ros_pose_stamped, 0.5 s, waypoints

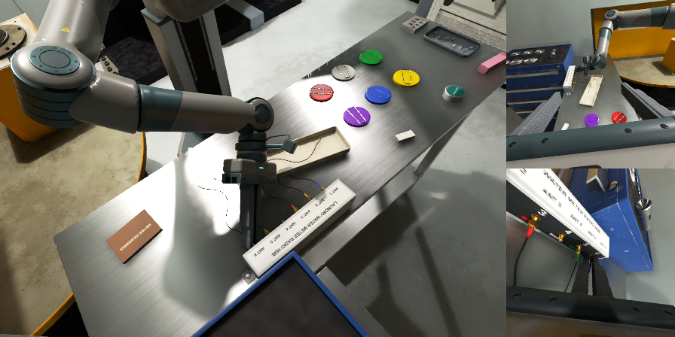R 720 -393 33, 60 -64 -49, -5 -64 77, 7. L 646 163 292, -6 -92 -38, -100 4 5, 128. Camera 901 -471 600, -46 30 -84, 67 74 -10
right_pose: {position: {x: 0.7198, y: -0.3930, z: 0.0326}, orientation: {x: 0.856, y: 0.109, z: 0.296, w: 0.409}}
right_gripper: {position: 0.0074}
left_pose: {position: {x: 0.6463, y: 0.1627, z: 0.2924}, orientation: {x: 0.585, y: -0.591, z: 0.370, w: 0.414}}
left_gripper: {position: 0.1280}

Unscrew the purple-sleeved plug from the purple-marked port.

right_pose: {position: {x: 0.7194, y: -0.3924, z: 0.0317}, orientation: {x: 0.921, y: 0.039, z: 0.322, w: 0.217}}
right_gripper: {position: 0.0224}
left_pose: {position: {x: 0.6462, y: 0.1634, z: 0.2922}, orientation: {x: 0.585, y: -0.591, z: 0.371, w: 0.413}}
